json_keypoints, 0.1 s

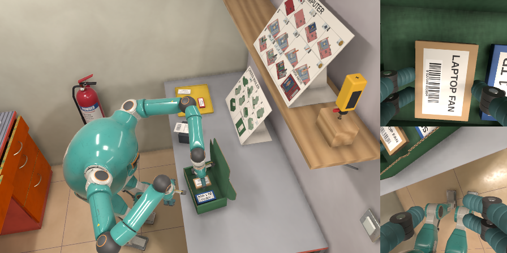R 418 -188 168, 0 35 -94, 0 -94 -35, 39, tips 0 -29 145, 12 28 146, -12 28 147. L 522 -14 39, 4 3 -100, 48 -88 -1, 55, tips 0 36 145, 12 -35 147, -12 -36 147. Base. Camera 708 -869 1404, -17 66 -73, 98 20 -5
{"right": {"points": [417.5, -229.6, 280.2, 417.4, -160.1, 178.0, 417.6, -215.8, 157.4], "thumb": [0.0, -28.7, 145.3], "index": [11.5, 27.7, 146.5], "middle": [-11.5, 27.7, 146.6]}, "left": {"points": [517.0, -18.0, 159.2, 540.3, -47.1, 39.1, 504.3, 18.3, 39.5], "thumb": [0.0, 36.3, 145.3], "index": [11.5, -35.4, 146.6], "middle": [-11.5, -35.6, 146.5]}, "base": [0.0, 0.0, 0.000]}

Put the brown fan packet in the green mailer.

{"right": {"points": [417.6, -229.5, 280.2, 417.5, -159.7, 178.1, 417.7, -215.9, 157.3], "thumb": [0.0, -29.5, 145.6], "index": [11.5, 28.1, 146.5], "middle": [-11.5, 28.0, 146.7]}, "left": {"points": [516.5, -17.6, 139.2, 536.8, -40.6, 19.3, 507.9, 11.8, 19.3], "thumb": [0.0, 26.4, 143.5], "index": [11.5, -27.3, 145.6], "middle": [-11.5, -26.6, 145.5]}, "base": [0.0, -0.2, 0.000]}
